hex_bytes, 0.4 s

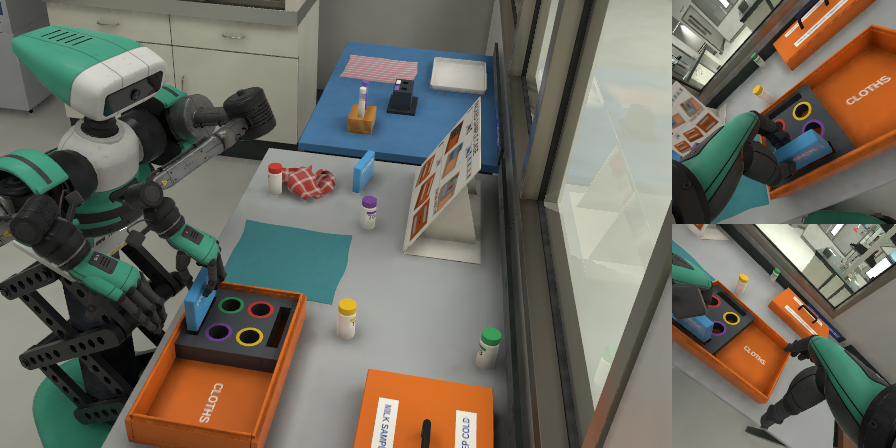R -316 779 880, 1 100 0, 100 -1 -5, 96, tips 15 -12 123, 21 106 124, 4 106 125, -13 107 122, -28 104 102. L -232 890 1097, -1 100 3, -99 -2 13, 16, tips 15 -28 124, 24 -59 125, 6 -60 125, -10 -43 56, -22 -42 51. Base. Camera 1014, 2 55 83, 100 -4 0

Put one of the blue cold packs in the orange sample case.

8008008008008008000008008008008008008008008008008008008008008008007FB8008677F27E7800FCB800800800800800800800800800800800800800800800800800800
